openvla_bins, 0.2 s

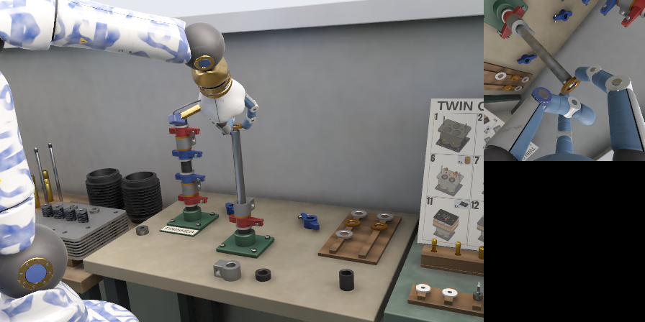R -18 -63 1000, 18 47 87, 7 -88 46, 39, tips 0 29 102, 22 12 147, -25 14 149. Base. Camera 1268, -9 -96 -28

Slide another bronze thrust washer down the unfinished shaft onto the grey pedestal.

128 132 129 128 128 128 43 128 128 128 128 128 128 128 128 128 128 128 128
